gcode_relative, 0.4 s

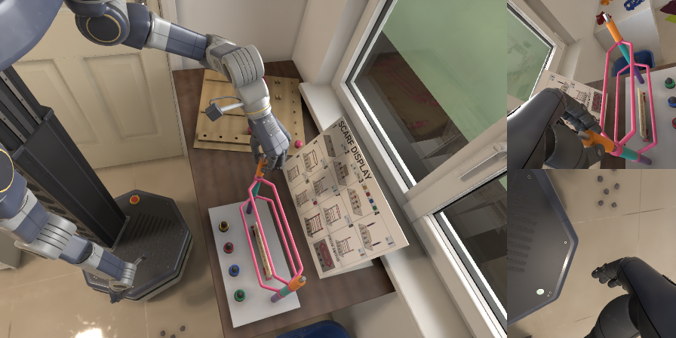R 66 -224 464, -81 12 -58, 50 -38 -78, 96, tips 15 -12 123, 21 106 124, 4 106 125, -13 107 122, -28 104 102. L 504 56 1066, -1 -2 -100, -85 53 0, 12, tips 15 -33 124, 21 -59 126, 4 -59 125, -13 -52 122, -28 -54 109. Base. Camera 496 -329 1656, -1 53 -85, 97 22 12

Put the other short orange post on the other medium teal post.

T2 G91 G1 X-0.3 Y-0.1 Z-10.0 A0.0 B0.0 C0.0 S0.0
